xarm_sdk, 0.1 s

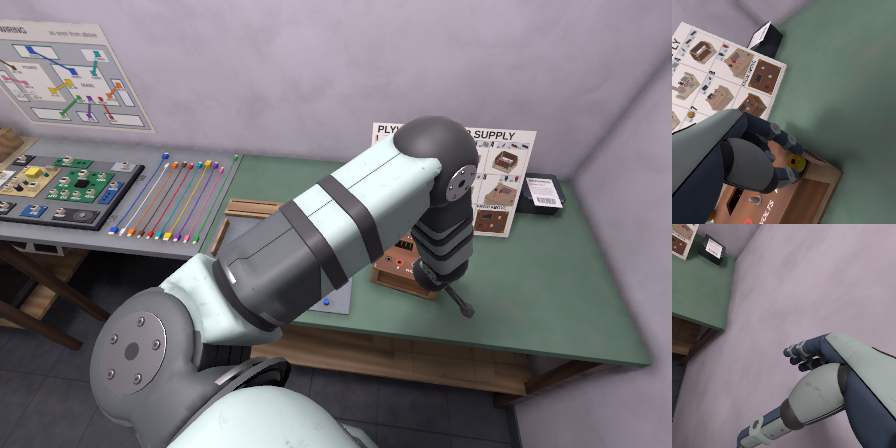R 332 -454 549, 0 0 -100, 100 0 0, 81, tips 13 -10 103, 18 89 104, 3 90 105, -11 90 102. L 531 114 95, 2 2 -100, -100 -7 -2, 0, tips 3 -31 104, 22 -48 106, 6 -37 61, -8 -35 55. Base. Head 43 52. Camera 108 50 764, 45 42 -79, 69 -73 0
right.set_servo_cartesian([331.6, -454.4, 549.1, -179.9, -0.1, 90.0])
right.set_gripper_position(850)
right.move_thumb(12.5, -10.3, 103.3)
right.move_index(17.8, 89.0, 104.3)
right.move_middle(3.3, 89.6, 105.3)
right.move_ring(-10.5, 89.9, 102.2)
left.set_servo_cartesian([530.8, 114.1, 95.1, -178.7, 0.8, -86.2])
left.set_gripper_position(0)
left.move_thumb(3.3, -31.1, 103.9)
left.move_index(22.2, -47.8, 106.1)
left.move_middle(5.9, -37.3, 61.4)
left.move_ring(-8.4, -34.5, 54.7)
base.move(0.0, 0.0, 0.0)
head.move(43.3, 51.9)

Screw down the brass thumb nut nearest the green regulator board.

right.set_servo_cartesian([331.8, -454.5, 549.0, -179.9, -0.1, 90.0])
left.set_servo_cartesian([531.1, 114.4, 94.6, -178.7, 0.9, -86.2])
left.set_gripper_position(43)
left.move_thumb(-0.7, -27.1, 103.9)
left.move_index(26.9, -50.9, 105.7)
left.move_middle(5.9, -37.3, 61.5)
left.move_ring(-8.4, -34.5, 54.0)
